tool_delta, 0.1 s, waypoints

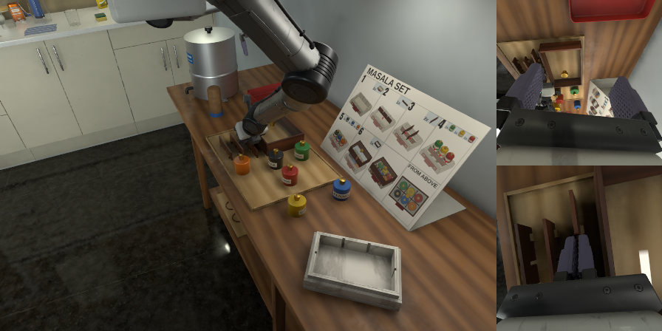R -47 649 1005, -27 75 60, 92 0 40, 4. L 16 420 1223, 14 99 -10, 97 -12 19, 94. Base. Camera 689, -4 61 79, 100 6 0

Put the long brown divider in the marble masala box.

R527500459499499501496 L500500500 B500500500
